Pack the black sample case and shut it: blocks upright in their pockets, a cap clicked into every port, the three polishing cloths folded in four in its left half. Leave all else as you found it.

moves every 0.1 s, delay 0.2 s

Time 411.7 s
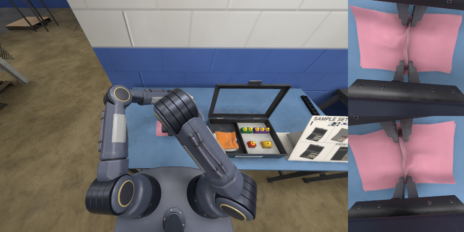C554 R497684343500599516600500498007e503558295 L497684366500599485400500502009e444586333 E500554

L501502499
hold
hold
R501501498
L500503498
R501502499
L501502499
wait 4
L500503498
hold
L501502499
hold
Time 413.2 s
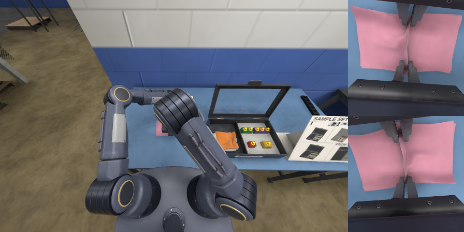C554 R497684343500599516600500498007e503558295 L497684366500599485400500502009e444586333 E500554

hold
hold
L500503498
hold
L501502499
hold
hold
L500503498
hold
hold
L501502499
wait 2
L500503498
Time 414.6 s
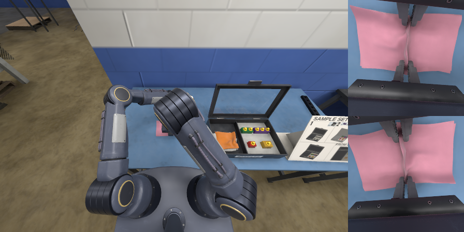C554 R497684343500599516600500498007e503558295 L497684366500599485400500502009e444586333 E500554

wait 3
L501502499
hold
hold
L500503498
hold
hold
L501502499
hold
hold
L500503498
hold
hold
L501502499
hold
hold
L500503498
hold
hold
R500501499 L501502499
R500500499 L501500499
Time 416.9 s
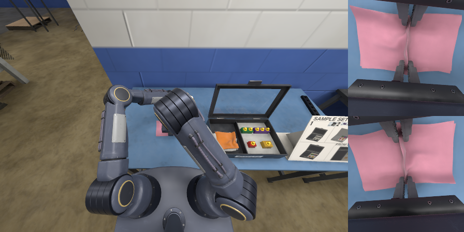C554 R497684343500599516600500498006e503558295 L497684366500599485400500502009e444586333 E500554

R501497499 L500498498
R501495499 L500495498
R500492498 L501492499
R500490498500500500495 L501489499
R500487499 L501487499
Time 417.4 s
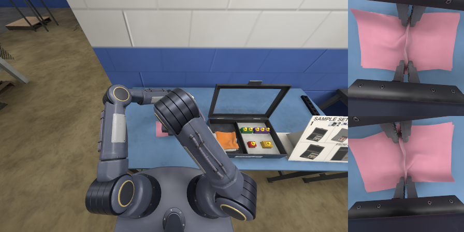C554 R497682342500599515600500498005e503557293 L497682366500599485400500502009e443585332 E500554

R501486499 L500485499
R501484499 L500483499
R500481499 L500481499
R500479499 L501480498
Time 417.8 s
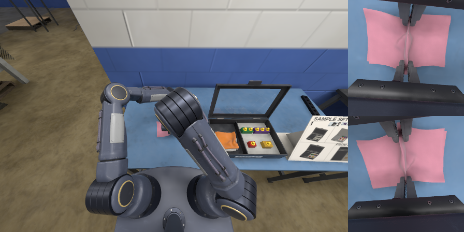C554 R497675343500599515600500498003e504553290 L497675366500599485400500502009e443582331 E500554

R500479498 L501480498
R501480499 L500479499
R500480499 L500479499
R501480499 L500480499
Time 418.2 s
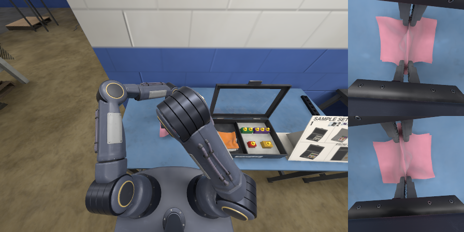C554 R496667342500599515600500498003e507548285 L497667366500599485400500502009e442577329 E500554

R500479499 L501479498
R500479499 L501479498
R500479499 L501479499
R501481499 L500481499
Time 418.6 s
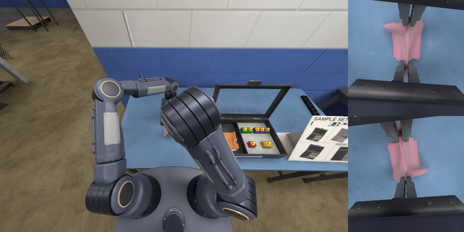C554 R496658342500599515600500498003e510544280 L497658365500599485400500502009e441572327 E500554

R501485499 L500484499
R500489499 L500489499
R500492499 L500493499
L501497499
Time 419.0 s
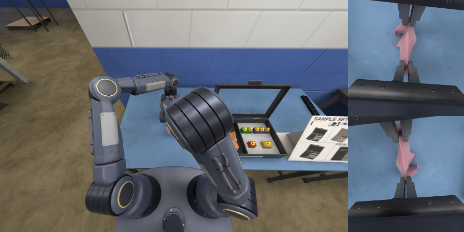C554 R496651342500599515600500498003e512542276 L496651365500599485400500502009e441569325 E500554

hold
hold
hold
hold
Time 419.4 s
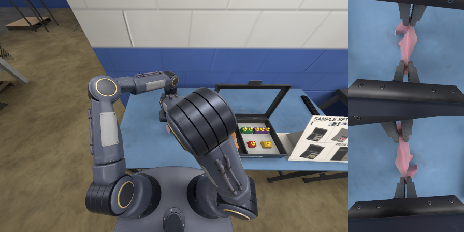C554 R496651342500599515600500498003e512541276 L497651366500599485400500502009e441569325 E500554

hold
hold
hold
hold
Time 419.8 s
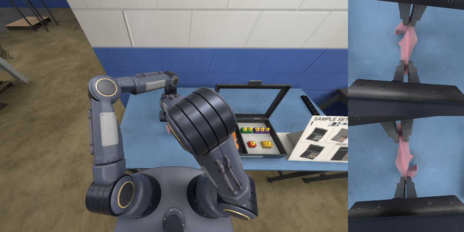C554 R496651342500599515600500498003e512541276 L497651365500599485400500502009e441569325 E500554

hold
R501496498 L501497498
R502493498 L502493497
R503488496 L503488496
R504484495e504495489 L504484496
R506481494500499499500e506493488 L505481495500499500500
R508479494500497499500e512491490 L506479493499497500500
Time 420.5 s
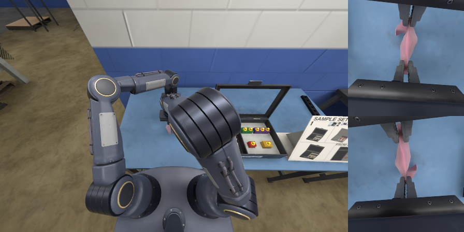C554 R497647341500599515600500498003e514539273 L497648365500599485400500502009e441567323 E500554

R511480493499494500500e517490493 L506481492498494500500
R514482492497490500500 L506484492497491499495
R517485492496487499500 L507488491496488499500
R519487492496485498500 L507490490496485499500
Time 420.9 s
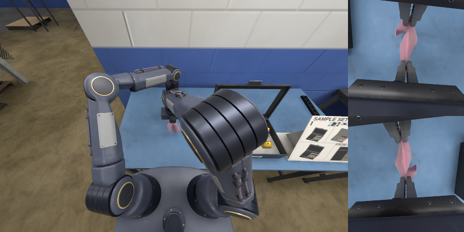C554 R501639339499599514600500505003e521535269 L500640362501598483400500495004e442564322 E500554

R520487491496484498500 L507491489496483499500
R520487491495484499500 L507491488496483499500
R520488493495484499500 L508492488495484499500
R520489494495483498500 L508493488495484498500
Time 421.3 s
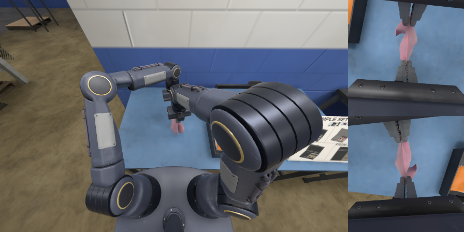C554 R509633336499600508596499528003e533532269 L503636358508597478404501472003e441562320 E500554

R518489495495484497500 L507494489495484497500
R517490497495484496500 L506495489495484496500
R517491498495484495500 L507496490494484495500
R516492499494484494500 L507497491494484495500
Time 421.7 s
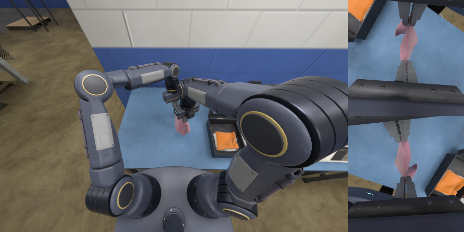C554 R517629334501600500587499550003e540530270 L506633353517595473413501450003e438559318 E500554

R515492500494484494500 L507498491494484495500
R515492500495485494500 L507498491495484494500
R515492501495485495500 L508497490495485494500
R515492501494485495500 L509497490494485494500
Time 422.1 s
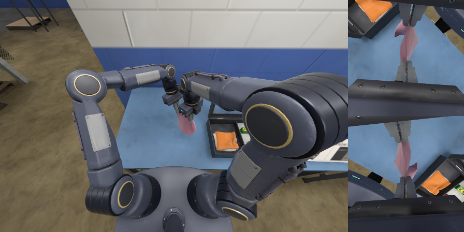C554 R524625334510599493572498570003e541531272 L509632350531591471428502430003e434558315 E500554

R514492501495485494500e495503505 L509498491495484494500
R513492501495484493500 L509499490495484493500
R512493501496484492500 L509499490495485492500
R512495502496485491500 L510500491496485492500
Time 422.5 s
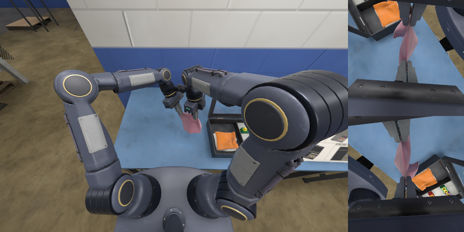C554 R531622335521597488554499584003e541531274 L513631346545585473447501415003e429556312 E500554

R511495503497486491500 L510502492497486491500
R510495503497486490500 L510503493497487490500
R510496502497486490500 L512503492497486490500
R509496502498486490500 L512503492498486490500
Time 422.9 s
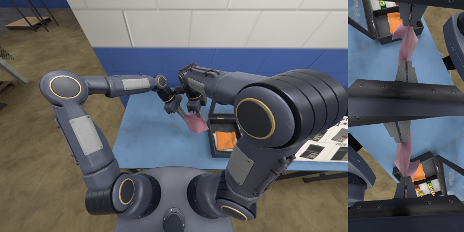C554 R536619336536593489533498594003e538532275 L517632343561577480467502406003e424556310 E500554

R509496502498486489500 L512502492498486489500
R508496502498487489500 L512503493498487489500
R506496502498489488500 L511504494498489488500
R503496502498491487500 L510503496498491487500
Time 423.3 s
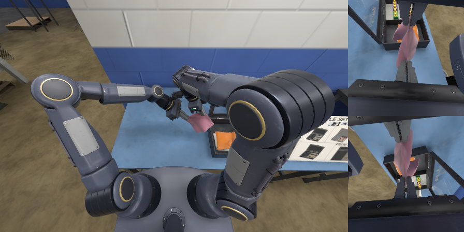C554 R540618338552585495513498599003e535533276 L522633340575565491487502401003e418559309 E500554

R500496501499495488500 L507502497499494488500
R499496500499497489500e478506501 L505502497499497489500
R499497499500499491500 L504502498500499491500
R499498499500500494500 L503501499500500494500
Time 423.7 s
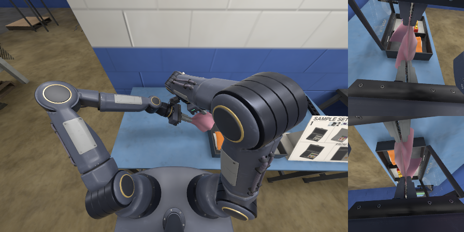C554 R541616339566575499502500600003e527535276 L526635338586551499499500400003e410571314 E500554

L502500499500500497500
hold
hold
hold
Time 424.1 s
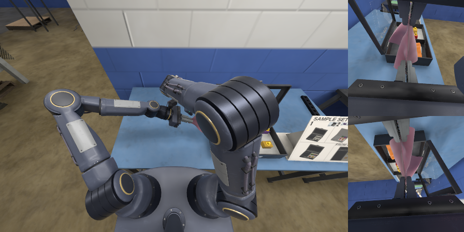C554 R540616339572569499501500600003e524536276 L527636338590544499499500400003e407577316 E500554

hold
hold
hold
hold
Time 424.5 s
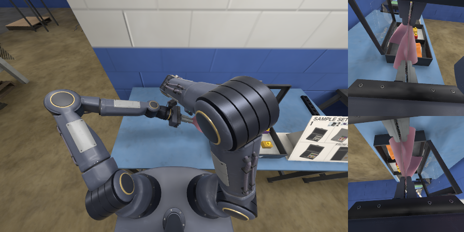C554 R540616339572570499501500600003e524536276 L527636338590544499499500400003e407577316 E500554

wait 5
R500499498500499498500 L502500499500500498500
R500499498500499496500 L503500499500500496500
R500498499500500493500 L503501499500500494500
R499497499500500491500 L505502499500500492500
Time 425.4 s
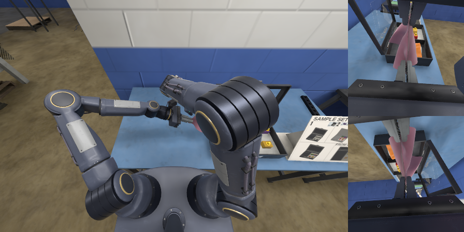C554 R540616339573568499500500600003e523537276 L527636338591542499499500400003e406580317 E500554

R499498499500500491500 L506501499500500490500
R499498499500500491500 L505501499500499490500
R500498499500500493500 L505501499500499492500
R500498499500500495500 L504500499500500495518
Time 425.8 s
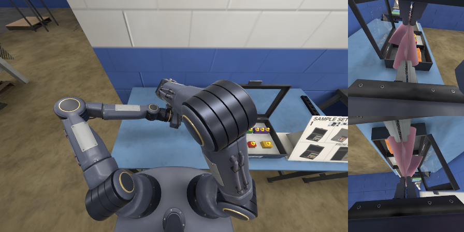C554 R540615339581558499501500600003e516540277 L529636338595530499499500400003e401596319 E500554

R501499499
hold
hold
hold
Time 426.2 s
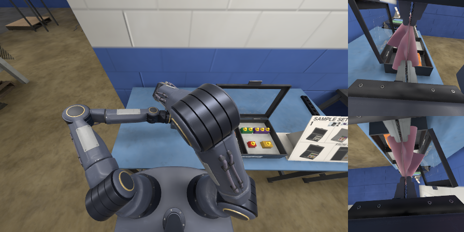C554 R539615339585553499501500600003e514541278 L530637338597524499499500400003e400601320 E500554

hold
hold
hold
hold
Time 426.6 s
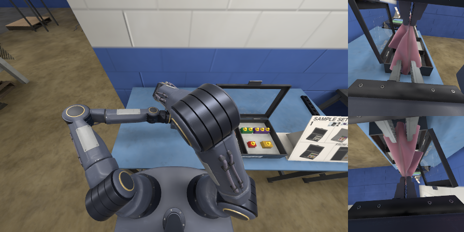C554 R539615339585553499501500600003e514541278 L530637338597524500500500400021e400601320 E500554

hold
hold
hold
hold
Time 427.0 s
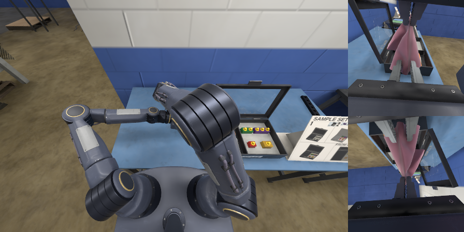C554 R539615339585553499501500600003e514541278 L530637338597524500500500400021e400601320 E500554

hold
hold
hold
hold
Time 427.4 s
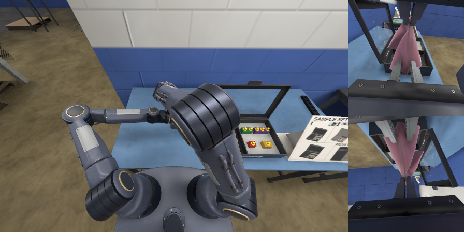C554 R539615339585553499501500600003e514541278 L530637338597524500500500400021e400601320 E500554

hold
hold
hold
hold
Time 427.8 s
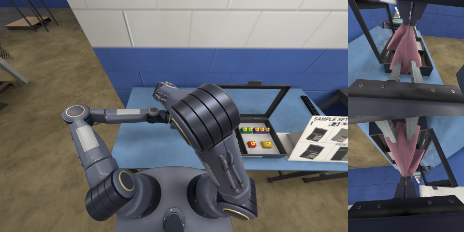C554 R539615339585553499501500600003e514541278 L530637338597524500500500400021e400601320 E500554

hold
hold
hold
hold
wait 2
